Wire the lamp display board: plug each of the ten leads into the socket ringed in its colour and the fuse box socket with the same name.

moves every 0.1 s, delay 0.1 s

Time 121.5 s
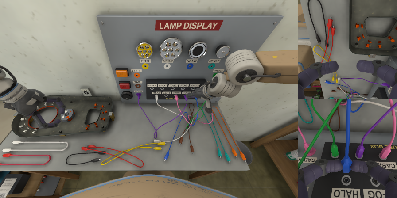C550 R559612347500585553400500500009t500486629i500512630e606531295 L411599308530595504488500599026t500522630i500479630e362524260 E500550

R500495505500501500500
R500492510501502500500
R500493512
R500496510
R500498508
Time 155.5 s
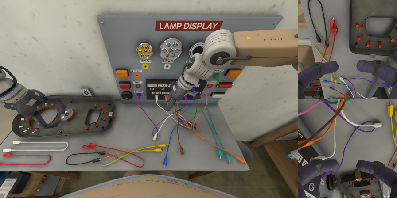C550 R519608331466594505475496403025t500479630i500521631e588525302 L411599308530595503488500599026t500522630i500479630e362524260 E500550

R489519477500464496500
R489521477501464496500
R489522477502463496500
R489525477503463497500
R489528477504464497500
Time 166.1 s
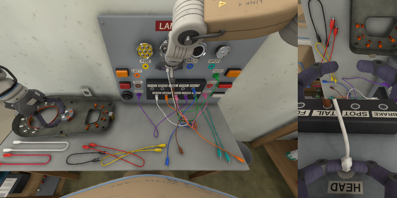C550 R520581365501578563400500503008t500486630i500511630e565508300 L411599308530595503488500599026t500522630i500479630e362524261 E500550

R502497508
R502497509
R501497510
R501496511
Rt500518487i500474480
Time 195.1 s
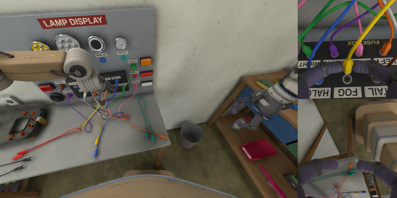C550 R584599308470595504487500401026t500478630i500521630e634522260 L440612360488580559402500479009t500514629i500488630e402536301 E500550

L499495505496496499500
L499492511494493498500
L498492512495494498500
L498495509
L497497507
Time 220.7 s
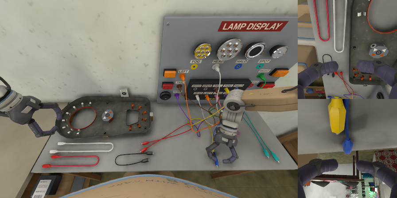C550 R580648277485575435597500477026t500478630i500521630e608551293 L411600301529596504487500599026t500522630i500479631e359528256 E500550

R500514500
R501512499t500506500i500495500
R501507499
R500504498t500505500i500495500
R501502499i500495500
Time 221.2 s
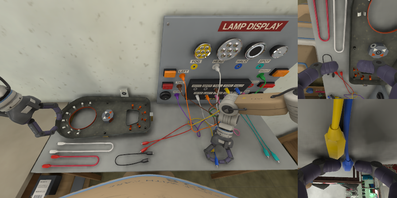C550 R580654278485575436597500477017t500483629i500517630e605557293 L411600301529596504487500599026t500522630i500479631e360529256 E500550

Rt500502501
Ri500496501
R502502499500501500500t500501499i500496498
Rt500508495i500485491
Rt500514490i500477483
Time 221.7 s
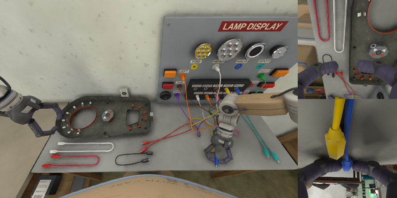C550 R580655278485575436597500477012t500485629i500513630e605557293 L411600302529596504487500599026t500522630i500479631e360528256 E500550

R501501499t500516490i500475482
Rt500517490i500474482
Ri500475483
hold
hold
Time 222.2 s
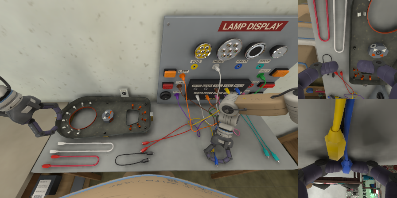C550 R580655278485576436597500476009t500486628i500512629e605558293 L411600301529596504487500599026t500522630i500479631e360528256 E500550

hold
hold
hold
hold
R503488499501502499500
R505474500503506499500
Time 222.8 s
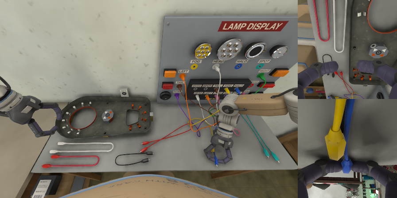C550 R580655278485576436597500476009t500486628i500512629e605557293 L411600301529596504487500599026t500522630i500479631e360528256 E500550

R508461503505515497500t500515490i500476484
R511457507507524495500t500512493i500481488
R514460510508529494500t500514491i500478485
R515463512507532493500t500516490i500476483
R514467514505533493500t500517489i500475482
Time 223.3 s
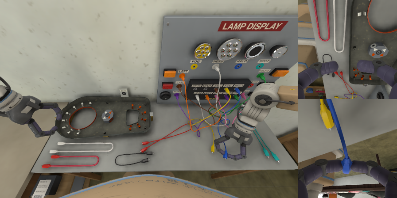C550 R584636282471584454583497444009t500486629i500512629e624545280 L411600301529596504487500599026t500522630i500479631e359529256 E500550

R513469517504534493500
R513471518503534494500
R513472519502534494500t500514491i500479486
R513472521501535495500t500510494i500483490
R512474522501534495500t500507496i500488494
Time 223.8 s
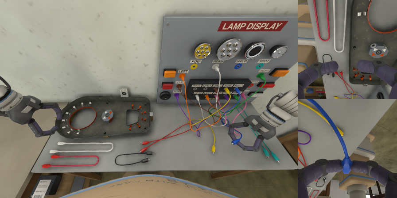C550 R591621293461590481535495406009t500486629i500512629e636538261 L411600302529596504487500599026t500522630i500479631e359528256 E500550

R511474523500534496500t500509495i500486492
R511474525500535497500t500508495i500487493
R511474527500535498500t500510494i500484491
R511475528500535498500t500512492i500482488
R509475528500534499500t500514491i500479486
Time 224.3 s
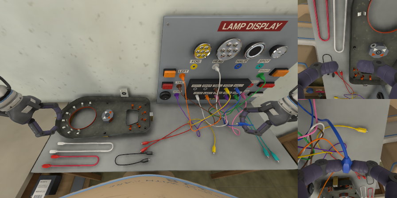C550 R597608306462592505474494404009t500486629i500512630e639535252 L411600302529596504487500599026t500522630i500479631e359528256 E500550

R509475530501534500500t500516489i500477484
R509475531502533501500t500517488i500475482e499492502
R508475533503533501500
R508475535504534501500t500515489i500477484
R507477535505533501500t500517488i500475482
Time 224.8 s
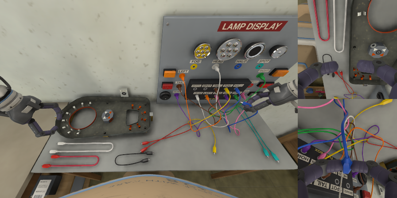C550 R602596324471591528424496435009t500486629i500511629e638532253 L411600302529596504487500599026t500522630i500479631e359528256 E500550

R507477537506532501500
R506477540507531501500t500515489i500477484
R505479542507529500500t500517488i500475482
R503482543508526499500
R502488538507519499500e485490527
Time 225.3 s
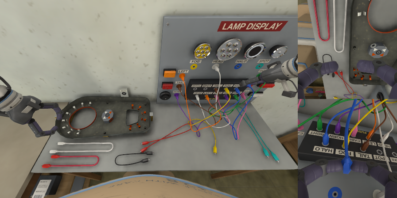C550 R606585345490587548401498483009t500486629i500512629e635529262 L411600302529596504487500599026t500522630i500479631e359528256 E500550

R501493530505513499500
R501496516
R500499505t500515489i500477484
Rt500512492i500481489
Rt500509494i500487492
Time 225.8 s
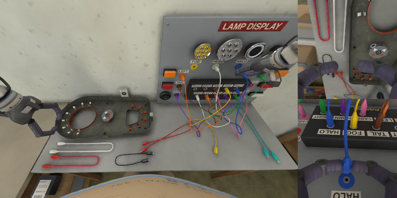C550 R607583356499584554400500499009t500486629i500511629e630526270 L411600301529596504487500599026t500522630i500479631e359529256 E500550

Rt500507495i500489494
hold
hold
R499498499
hold
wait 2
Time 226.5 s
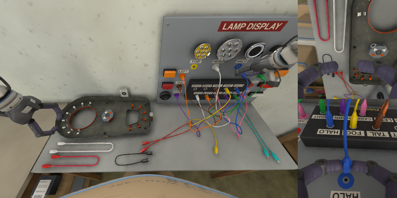C550 R607583356499584554400500499009t500486629i500512630e630526270 L411600301529596504487500599026t500522630i500479631e359529256 E500550

R499496505501501500500
R499493511502501500500
R499493513502500500500
R499496510
R499498507501500500500
R500498505
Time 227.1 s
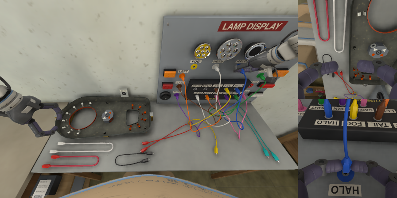C550 R606581361499583556400500499009t500486629i500512630e628525273 L411600301529596504487500599026t500522630i500479631e359528256 E500550

R500498503
R500498501
R500498500
R500498501t500510494i500486492
R500498502t500512492i500483490
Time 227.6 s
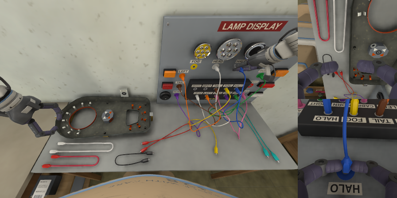C550 R606581363499583556400500499009t500486629i500512630e627525275 L411600301529596504487500599026t500522630i500479631e359529256 E500550

R500498503t500513491i500481488
R500497505t500515490i500478486
R499497508t500516488i500476483
R499496510t500517488i500475482
R499495510
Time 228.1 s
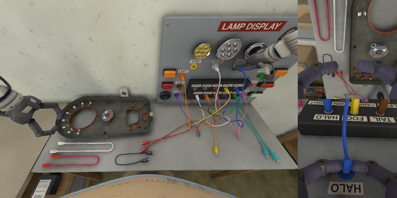C550 R606581365500583555400500499009t500486629i500512629e626525277 L411600302529596504487500599026t500522630i500479631e359528257 E500550

R499495512
R499495511
R499494510t500516489i500474481
hold
hold
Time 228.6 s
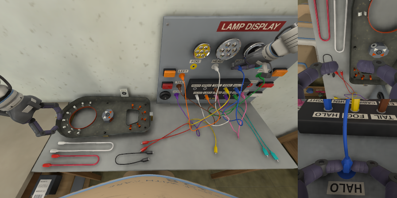C550 R607581367500584555400500499009t500486629i500512629e624525280 L411600302529596504487500599026t500522630i500479631e359528258 E500550

R499496505
R499497501501501500500
R500498498
R500499496
hold
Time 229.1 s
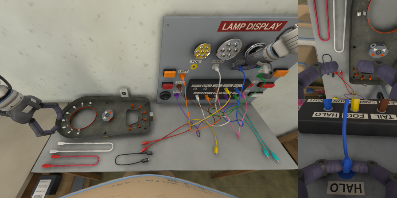C550 R607581365500583556400500500009t500486629i500512629e625525277 L411600302529596504487500599026t500522630i500479631e359528257 E500550

R500499497499500500500
Rt500515490i500477483
Rt500512493i500481488
Rt500508496i500487493
R500499498t500503499i500495498
R500499499t500499500i500501500
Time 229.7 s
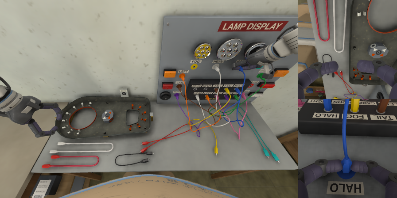C550 R607581365500584555400500500010t500485629i500512630e625525276 L411600301529596504487500599026t500522630i500479631e359529256 E500550

Rt500497499i500503500
Rt500496499i500504500
hold
R500498499
R500492495t500499501i500502500
R499487490t500500501i500502500
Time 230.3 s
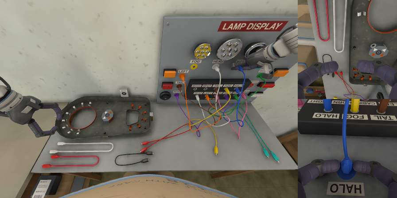C550 R607581365500584555400500500018t500481629i500516630e625525277 L411600301529596504487500599026t500522630i500479631e359529256 E500550

R495482484500497500500t500500501i500502501
R490480478500493501500t500498501i500504501
R480479468500485502500e512495480
R472483459499478503500t500498500e514493474
R468489455498472504500e513497475
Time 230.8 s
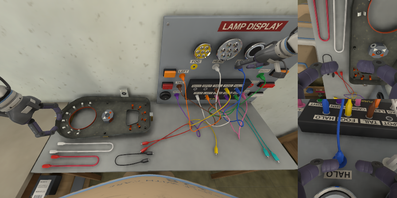C550 R602573356494583555401499489024t500479630i500520631e629522270 L411600301529596504487500599026t500522630i500479631e359529256 E500550

R468495455498468504500
R471501459498467503500
R472506460498465503500
R475510462498464503500
R478514462499463503500
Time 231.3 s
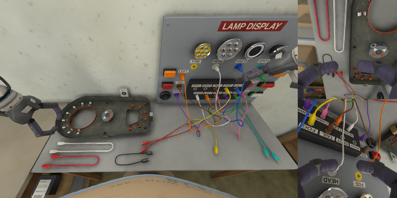C550 R586572335464584541420495441026t500478630i500521631e635524259 L411600302529596504487500599026t500522630i500479631e359528256 E500550

R481518464500464502500
R484521466499464502500
R487524468499463502500
R490527471500464502500e494500514
R493530473500465503500
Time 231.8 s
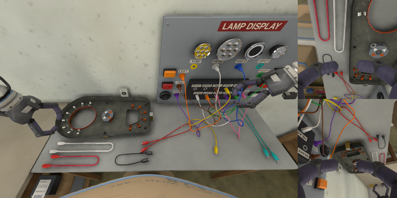C550 R576582316444583509472492404026t500478630i500521631e636528259 L411600302529596504487500599026t500522630i500479631e359528256 E500550

R495532473500464503500
R498535474501464502500
R500536476501465502500
R503538478501466503500
R505541480500466503500
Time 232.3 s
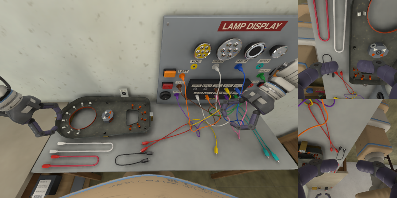C550 R574599302446580475533493406026t500478630i500521631e631529270 L411600302529596504487500599026t500522630i500479631e359528256 E500550

R507541483501468503500
R508542484501469503500
R510542486500472503500
R511542488500474503500e468515529
R512542491500476503500e467522526
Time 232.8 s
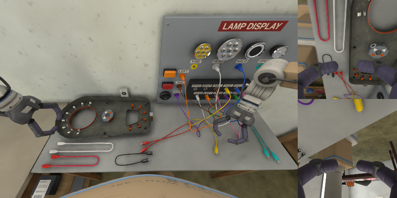C550 R578622293463577448578496438026t500478630i500521631e618536286 L411600301529596504487500599026t500522630i500479631e359528256 E500550

R511542492500479503500e468526521
R509537494500485502500
R507530496501490501500
R504516498501495501500
hold
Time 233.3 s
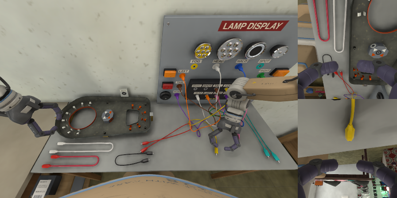C550 R584641290478575438594500466026t500478630i500521631e604547295 L411599301529596504487500599026t500522630i500479631e359528256 E500550

hold
hold
hold
R500509500
R501518501501501500500
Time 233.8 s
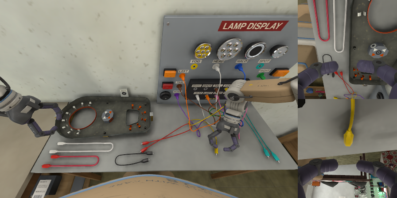C550 R584643290479575438595500468026t500478630i500521631e604548296 L411599301529596504487500599026t500522630i500479631e359528256 E500550

R501521501e487523502
R501517500
R500514499
R500511499t500506500i500495500
R500507498500500499500
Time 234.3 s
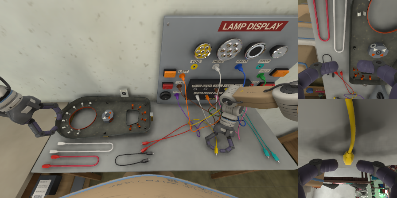C550 R584652291478576438594500467026t500478630i500521631e599557296 L411600301529596504487500599026t500522630i500479631e359529256 E500550

R501503499t500505500i500495500
R501501499t500503500i500495500
Ri500495500
Rt500502500i500495500
R501501498t500501499i500495498
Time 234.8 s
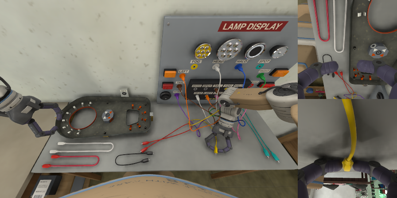C550 R584654291479576438594499467013t500485630i500514631e597559296 L411600301529596504487500599026t500522630i500479631e360529256 E500550

Rt500508495i500485491
Rt500515490i500476483
Rt500516489i500475481
Rt500518489i500474481
R501499498
